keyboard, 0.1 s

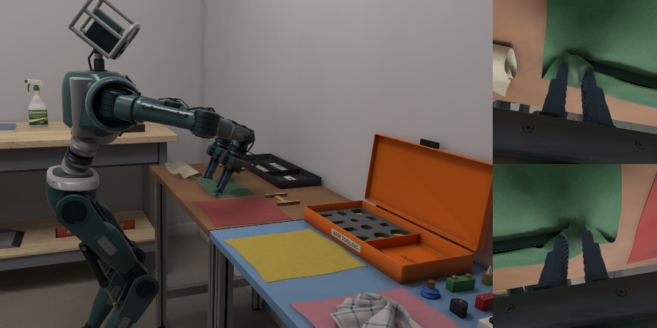R -80 496 1768, -39 91 -15, 37 1 -93, 17. L -138 493 1913, -39 91 -16, 38 0 -93, 17. Base. Camera 526, 1 23 97, 100 -3 0

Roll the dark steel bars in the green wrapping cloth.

R> d2 z11 L> d2 w1 z10
